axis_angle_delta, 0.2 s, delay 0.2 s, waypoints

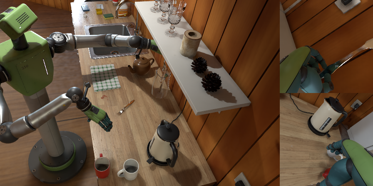R 613 0 217, 0 0 -100, 93 38 0, 96, tips 15 -12 123, 21 106 124, 4 106 125, -13 107 122, -28 104 102. L 652 582 406, 30 95 -12, -95 31 1, 5, tips 18 -32 106, 18 -60 108, 7 -44 68, -10 -41 60, -21 -40 55. Camera 1114 -465 1177, -36 59 -73, 80 59 9

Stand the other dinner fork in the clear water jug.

right position: 0.0 0.0 0.0
left position: 0.0 0.0 -1.0; rotation: -0.73 0.59 -0.35 0.1; gripper: 0.1; thumb: 0.0 -0.2 -0.2; index: 0.1 0.4 -0.2; middle: 0.0 0.0 0.0; ring: 0.0 0.1 0.0; little: 0.0 0.0 0.0
